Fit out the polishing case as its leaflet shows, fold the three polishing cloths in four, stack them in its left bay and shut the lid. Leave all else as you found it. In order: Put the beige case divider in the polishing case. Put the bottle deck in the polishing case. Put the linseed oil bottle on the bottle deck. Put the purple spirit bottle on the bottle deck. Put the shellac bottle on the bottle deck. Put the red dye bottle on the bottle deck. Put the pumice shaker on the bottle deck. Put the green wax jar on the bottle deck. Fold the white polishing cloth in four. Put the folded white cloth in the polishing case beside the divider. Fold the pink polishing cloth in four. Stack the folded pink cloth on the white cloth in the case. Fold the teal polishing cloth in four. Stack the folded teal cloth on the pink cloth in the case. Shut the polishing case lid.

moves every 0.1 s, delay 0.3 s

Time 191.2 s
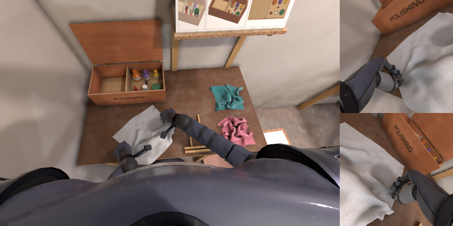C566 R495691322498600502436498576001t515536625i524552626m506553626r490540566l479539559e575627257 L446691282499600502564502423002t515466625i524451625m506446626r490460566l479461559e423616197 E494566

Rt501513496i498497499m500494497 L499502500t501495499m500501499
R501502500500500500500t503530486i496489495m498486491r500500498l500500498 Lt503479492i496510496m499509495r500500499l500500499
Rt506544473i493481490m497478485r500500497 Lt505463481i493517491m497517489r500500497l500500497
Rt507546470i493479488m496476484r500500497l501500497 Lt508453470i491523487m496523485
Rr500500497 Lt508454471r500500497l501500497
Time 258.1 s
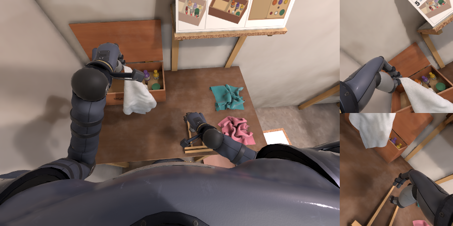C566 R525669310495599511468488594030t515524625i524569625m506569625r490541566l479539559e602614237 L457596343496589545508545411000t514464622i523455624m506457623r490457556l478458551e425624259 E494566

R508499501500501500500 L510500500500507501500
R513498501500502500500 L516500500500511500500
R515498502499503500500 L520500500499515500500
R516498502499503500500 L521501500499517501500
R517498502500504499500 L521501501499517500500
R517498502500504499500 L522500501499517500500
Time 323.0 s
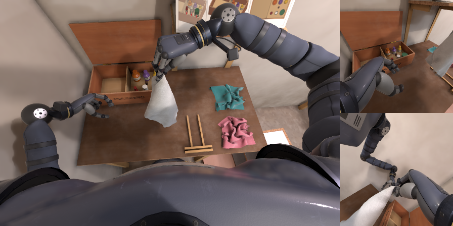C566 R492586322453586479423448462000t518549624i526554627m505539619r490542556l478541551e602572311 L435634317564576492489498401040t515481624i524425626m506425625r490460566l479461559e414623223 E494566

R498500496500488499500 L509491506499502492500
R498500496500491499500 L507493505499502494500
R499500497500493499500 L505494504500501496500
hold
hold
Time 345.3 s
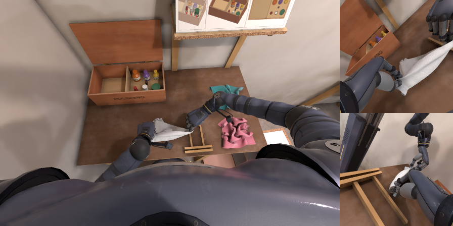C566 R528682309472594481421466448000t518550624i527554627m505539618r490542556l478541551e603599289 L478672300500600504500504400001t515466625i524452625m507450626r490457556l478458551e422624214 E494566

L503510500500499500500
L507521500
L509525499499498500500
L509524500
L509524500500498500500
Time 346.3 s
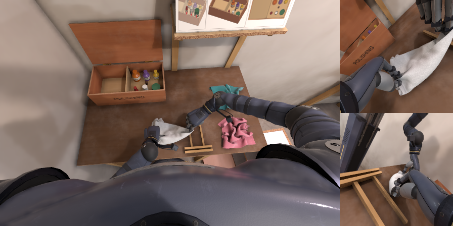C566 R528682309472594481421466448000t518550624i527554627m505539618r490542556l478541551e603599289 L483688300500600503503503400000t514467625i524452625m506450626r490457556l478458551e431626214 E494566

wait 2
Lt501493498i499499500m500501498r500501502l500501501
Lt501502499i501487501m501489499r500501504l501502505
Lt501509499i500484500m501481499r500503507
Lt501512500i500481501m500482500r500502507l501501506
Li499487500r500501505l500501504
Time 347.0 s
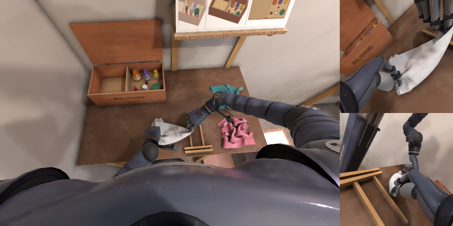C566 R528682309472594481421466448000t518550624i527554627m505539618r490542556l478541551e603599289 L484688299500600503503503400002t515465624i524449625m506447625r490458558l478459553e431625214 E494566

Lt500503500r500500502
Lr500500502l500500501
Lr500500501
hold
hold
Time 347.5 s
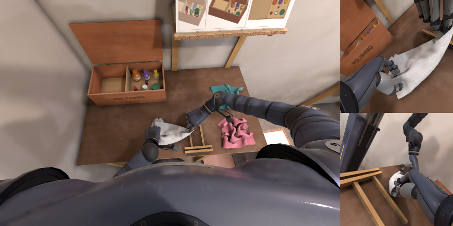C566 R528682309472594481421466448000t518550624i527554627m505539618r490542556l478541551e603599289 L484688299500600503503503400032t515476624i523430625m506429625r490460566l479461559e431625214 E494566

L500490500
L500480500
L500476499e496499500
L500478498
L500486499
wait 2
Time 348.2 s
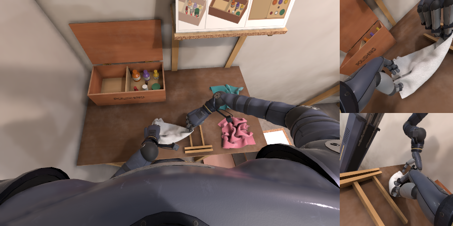C566 R528682309472594481421466448000t518550624i527554627m505539618r490542556l478541551e603599289 L483680299500600503503503400032t515476624i523429625m506429625r490460566l479461559e429625214 E494566

hold
hold
L498501504t500498500i500502500m500502500
L496502510t500494499i500504499m500504499r500500498l500500499
L493504516t500498500i500501500m500501500r499500500l501500500
L492505520t500501500r500500501l500500501
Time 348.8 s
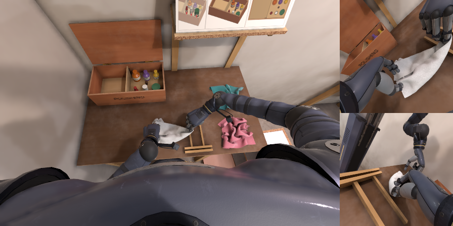C566 R528682309472594481421466448000t518550624i527554627m505539618r490542556l478541551e603599289 L483678300500600503503503400031t515476624i523430625m506429625r490460566l479461559e429625214 E494566

L491506521t500503501r500500501
L491507520
L493513515
L496518509
L498519504
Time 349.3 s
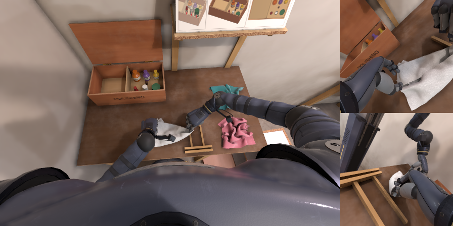C566 R528682309472594481421466448000t518550624i527554627m505539618r490542556l478541551e603599289 L479681310500600503503503400029t515475624i523431625m506431625r490460566l478461560e428627221 E494566

L499517500
L500513499
L500509499
L500505500
hold
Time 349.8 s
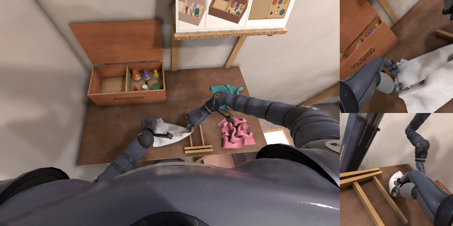C566 R528682309472594481421466448000t518550624i527554627m505539618r490542556l478541551e603599289 L478690312500600503503503400030t515476625i523431625m506431625r490460566l478461560e429627223 E494566

hold
Lt500495500i500504500m500504500
Lt500494500i500505500m500505500
Li500505500m500505500
Lt500495500i500505500m500505500
Lt500495500i500505500m500505500
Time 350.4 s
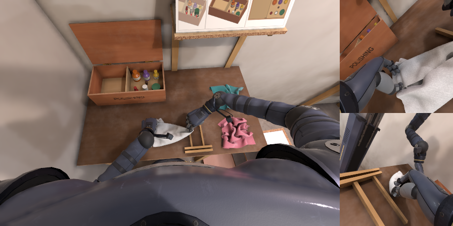C566 R528682309472594481421466448000t518550624i527554627m505539618r490542556l478541551e603599289 L478691312500600503503503400024t515473625i523434625m506434625r490460566l478461560e430627224 E494566

Lt500495500i500506500m500505500
Lt500494500i500506500m500505500
Lt500494500i500506500m500505500
Lt500493500i500507500m500506500
Lt501492499i500507499m500506499
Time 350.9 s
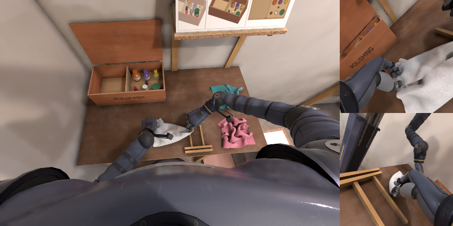C566 R528682309472594481421466448000t518550624i527554627m505539618r490542556l478541551e603599289 L478691312500600503503503400011t515468625i524442626m506441626r490460566l478461560e430627224 E494566

Lt501491499i500508499m500507499
Lt501491499i500507498m500507499
Lt501495499i499504499m500503499
Lt501490497i498503499m499505497r500500499l501500499
Lt501485495i498505498m499507496r500500497l501500497
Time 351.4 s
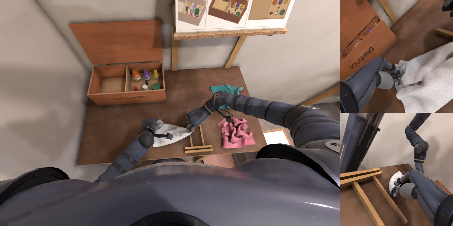C566 R528682309472594481421466448000t518550624i527554627m505539618r490542556l478541551e603599289 L478690312500600503503503400001t515463626i525450626m507446627r490460566l478461560e430627224 E494566

Lt501483495i498506498m499508496
Lr500500497l501500497
Lr500500497l501500497
hold
Lr500500497l500500498
Ll500500498
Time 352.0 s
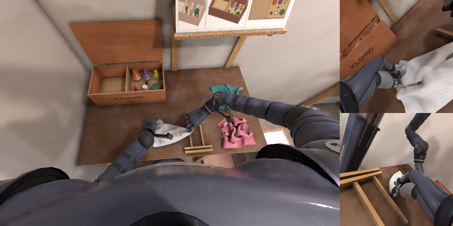C566 R528682309472594481421466448000t518550624i527554627m505539618r490542556l478541551e603599289 L478690312500600503503503400000t514462626i524450626m506446626r490460562l479461556e430627224 E494566

L499502499r500499497l500500498
L499498499l500499498
L499494499r500499498e495499501
L498487499r500499499
L497482500l500499499
L496480499r499499499
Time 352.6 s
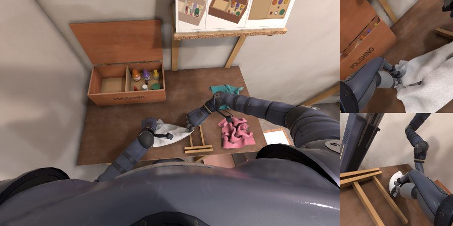C566 R528682309472594481421466448000t518550624i527554627m505539618r490542556l478541551e603599289 L478690312500600503503503400000t514462626i524450626m506447626r490459558l479460552e429627224 E494566

L496480499500501500500r499499499l500499499
L496481499500502500500r500499499
L496482499r500499499
L496483499500501500500
L497486498500501500500
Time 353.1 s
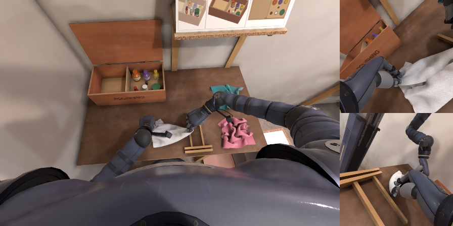C566 R528682309472594481421466448000t518550624i527554627m505539618r490542556l478541551e603599289 L476680312500600503502503400000t514462626i524450626m506447626r490458556l478459551e425626223 E494566

L497490499r500499500
L498493500500501500500
L499495500
hold
hold
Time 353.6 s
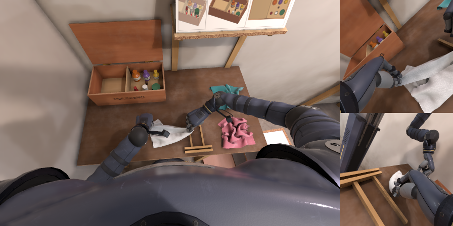C566 R528682309472594481421466448000t518550624i527554627m505539618r490542556l478541551e603599289 L475673311500600503501503400000t515462626i524450626m506447626r490457556l478458551e423626222 E494566

hold
hold
R498493502500501500500 L497495502
R496486504500503500500 L495488504500499500500
R493478508501504500500e509488504 L492481505
R491472509501505499500 L490476506501499500500
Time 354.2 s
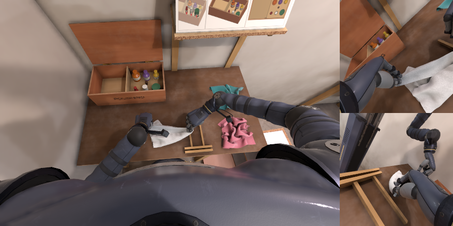C566 R528681309472594481421466449000t518550624i527554627m505539618r490542556l478541551e604599289 L474671311500600503500503400000t515462626i524450626m506447626r490457556l478458551e422625223 E494566

R490468510500506499500 L488473507e491498509
R489467510500506499500 L488473508501499500500e491498511
R489468510501506499500 L489473508
R490469510501505499500 L489474508500499500500
R490469511500506500500 L489474510501498501500
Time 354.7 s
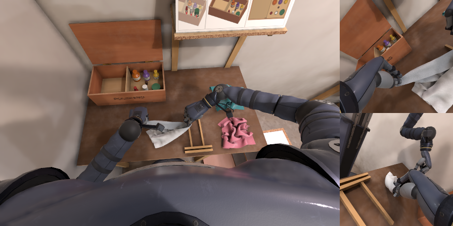C566 R523666314472595485416468456000t518550624i527554627m505539619r490542556l478541551e609592291 L469658315500600505502505400000t515462626i524450626m506447626r490457556l478458551e419625226 E494566

R489470513500506500500 L488475511502498501500
R489471515500507499500 L488476513502499500500
R489472517500507499500e500487510 L488477514503499500500
R488473518500507500500 L488478515503499500500
R488474519500508500500 L488477515503499500500
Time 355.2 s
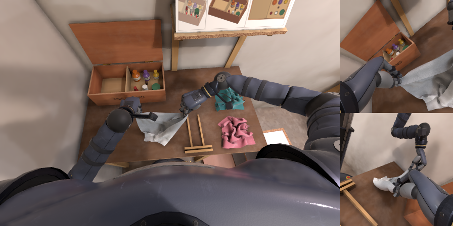C566 R517650321472595489411470465000t518550624i527554627m505539619r490542556l478541551e611586294 L462645321500600507504507400000t514462626i524450626m506447626r490457556l478458551e416625232 E494566

R488474518500508499500 L488477515503499501500
R488473519501508499500 L489477515503499501500
R488473519501507500500 L488478515503499500500
R488473518500507500500 L488478515504499500500
R487473518500508499500 L488477515504499500500
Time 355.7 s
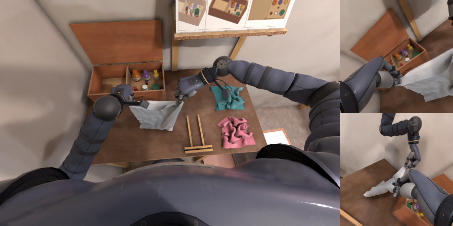C566 R511636331472596493407471478000t518550624i527554627m505539619r490542556l478541551e610581299 L456633329499599513506513401000t514462626i524450626m506447626r490457556l478458551e414624241 E494566

R488474518501508499500e494486513 L489478515503499500500e493495519
R490477516500506499500e495487512 L489480513502499500500
R492481514500505500500e495490509 L491484511502499501500
R493485511500505500500 L494487508
R495489507 L495491506502499500500
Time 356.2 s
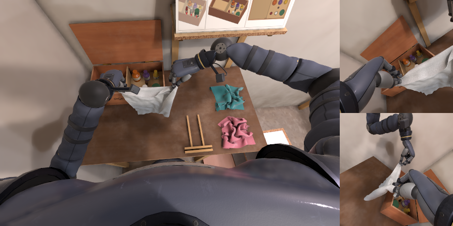C566 R505622341473596497404472490000t518550624i527554627m505539619r490542556l478541551e607575306 L450621337499598518508519402000t514462626i524450626m506447626r490457556l478458551e412621250 E494566

R498495503 L497495502
R500498501501501500500
hold
hold
hold
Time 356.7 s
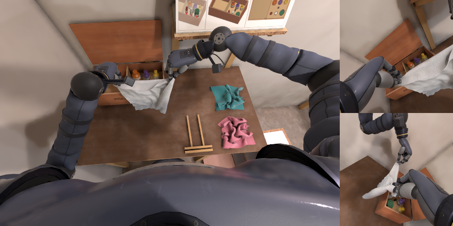C566 R503617345472596498404472494000t518550624i527554627m505539619r490542556l478541551e605573308 L448617340498598521509521403000t514462626i524450626m506447626r490457556l478458551e411621253 E494566

hold
hold
L500500500
hold
hold
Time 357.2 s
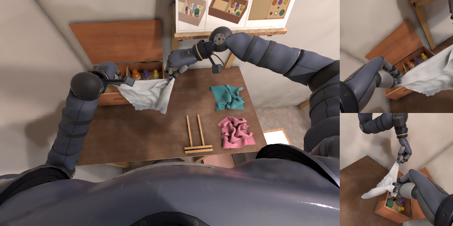C566 R503617345472596499404472494000t518550624i527554627m505539619r490542556l478541551e606573307 L448617340498598521509521403000t514462626i524450626m506447626r490457556l478458551e411621252 E494566

hold
L500500500
hold
hold
hold
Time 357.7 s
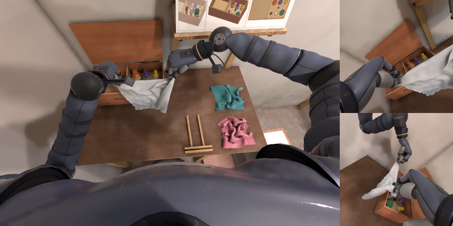C566 R503617345472596499404472494000t518550624i527554627m505539619r490542556l478541551e606573307 L448617340498598521509521403000t514462626i524450626m506447626r490457556l478458551e411621253 E494566

hold
hold
hold
hold
hold
hold
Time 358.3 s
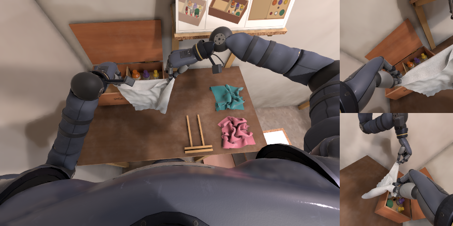C566 R503617345472596499404472494000t518550624i527554627m505539619r490542556l478541551e606573307 L448617340498598521509521403000t514462626i524450626m506447626r490457556l478458551e411621252 E494566

hold
hold
hold
hold
hold
R500500499501497499500
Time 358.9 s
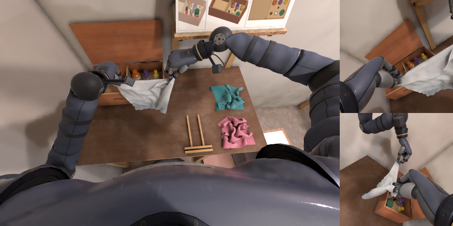C566 R503617345472596499404472494000t518550624i527554627m505539619r490542556l478541551e606573307 L448617340498598521509521403000t514462626i524450626m506447626r490457556l478458551e411621253 E494566

R500500499503493499500 L500500499
R499500499506488499500
R499500498507485499500 L500500499
R500500497508484498500 L500500499
R501500497508484498500
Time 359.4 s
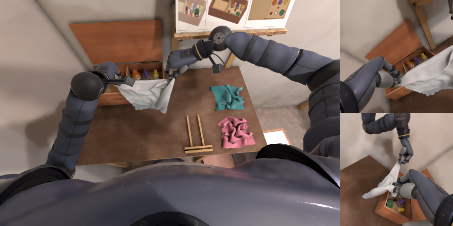C566 R503617344473596500404474487000t518550624i527554627m505539619r490542556l478541551e604573308 L448617340498598521509521403000t514462626i524450626m506447626r490457556l478458551e411621252 E494566

R500499498508484498500 L500500498
R500499498508483498500
R500500498508483498500 L500500499
R500500498508484498500 L500500499
R500500498508484498500e492494508
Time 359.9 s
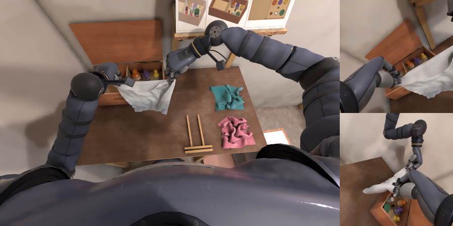C566 R503617343475597507412481456000t518550624i527554627m505539619r490542556l478541551e600573312 L448617339498598521509521403000t514462626i524450626m506447626r490457556l478458551e411621252 E494566

R500500497508483498500 L500500498
R500500497507483498500
R500500497507484498500 L500499499
R500500498508484498500 L500499499
R501500498508484498500
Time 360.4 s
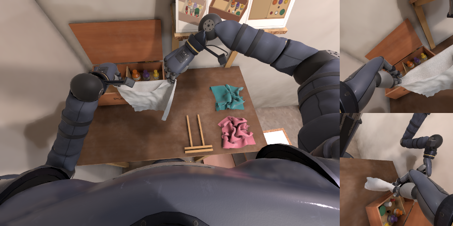C566 R503617342475596513430492429000t518550624i527554627m505539619r490542556l478541551e595571315 L448617338498598521509521403000t514462626i524450626m506447626r490457556l478458551e411621252 E494566

R500500498508483498500 L500500499
R500499498508483498500 L500500498
R500500498508484498500
R500500497508484498500 L500500499
R501500497507486498500e496493504 L501500499
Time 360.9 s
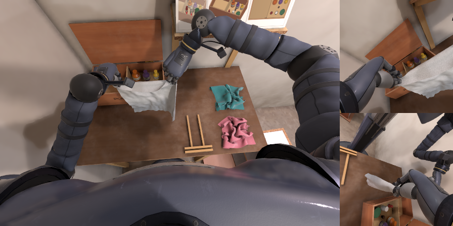C566 R503617342473594519455506411000t518550624i527554627m505539618r490542556l478541551e591570318 L448617338498598521509521403000t514462626i524450626m506447626r490457556l478458551e411621251 E494566

R501500498506488498500
R501500499504491499500
R500500499503493500500 L500500499
R500500500502496500500
hold
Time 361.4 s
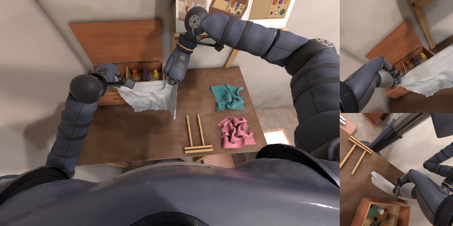C566 R503617341471592524480519404000t518550624i527554627m505539618r490542556l478541551e589567320 L448617337498598521509521403000t514462626i524450626m506447626r490457556l478458551e411621251 E494566

hold
hold
hold
hold
hold
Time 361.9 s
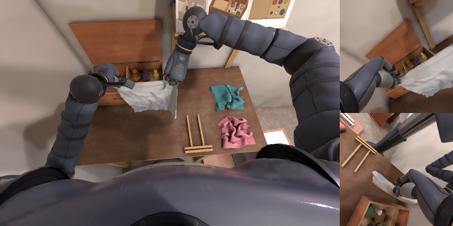C566 R503617341470592525484521404000t518550624i527554627m505539618r490542556l478541551e588567320 L448617337498598521509521403000t514462626i524450626m506447626r490457556l478458551e411621251 E494566

hold
hold
hold
hold
hold
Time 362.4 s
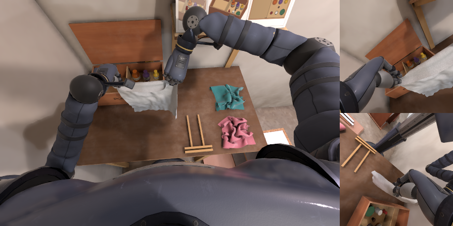C566 R503617341470592525484521404000t518550624i527554627m505539618r490542556l478541551e588567320 L448617337498598521509521403000t514462626i524450626m506447626r490457556l478458551e411621251 E494566

hold
hold
hold
hold
R506502502 L506502502
